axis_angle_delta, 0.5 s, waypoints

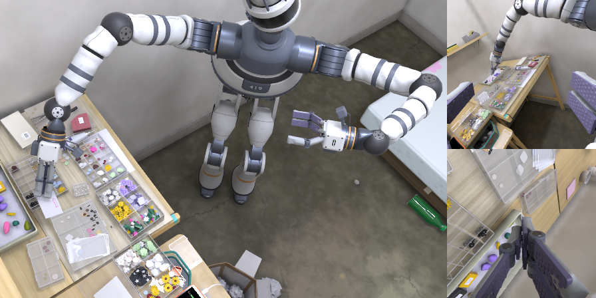R 579 -551 111, 71 -6 -70, 70 18 70, 0. L 356 88 298, -11 -98 -15, -90 16 -41, 120. Camera 1114 -129 1285, -55 4 -83, -12 98 13

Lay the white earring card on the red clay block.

right position: -6.8 -2.8 1.1; rotation: 0.11 0.31 -0.94 35.4; gripper: 0.0
left position: 0.0 0.0 0.0; rotation: 0.23 -0.53 0.82 0.1
